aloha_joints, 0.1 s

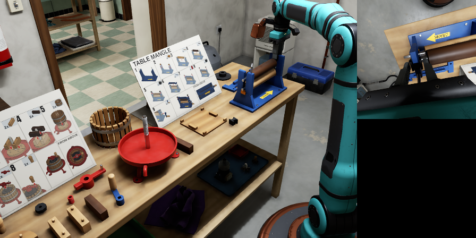R joints 39 7 90 0 83 -39, 586 -423 171, 0 0 -100, 0 100 0, 34. Base. Camera -119 894 765, 61 -57 -55, -70 -71 -4
[0.679, 0.130, 1.571, 0.002, 1.440, -0.683, 0.31, 0.000, 0.000, 0.000]

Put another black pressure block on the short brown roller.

[0.677, 0.124, 1.555, 0.002, 1.462, -0.681, 0.31, 0.000, 0.000, 0.000]
